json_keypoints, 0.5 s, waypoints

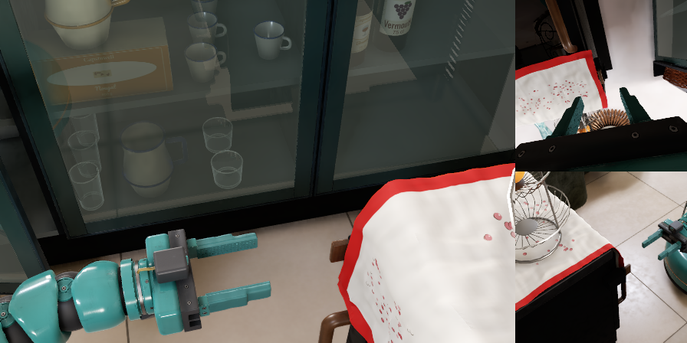R 608 43 666, 100 -8 0, 8 100 3, 60. Camera 488 -345 1259, 21 65 -73, 95 -31 0
{"arm": {"points": [488.7, 53.0, 665.9, 605.0, 3.3, 665.2, 611.6, 82.8, 667.2]}}

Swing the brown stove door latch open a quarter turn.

{"done": true}
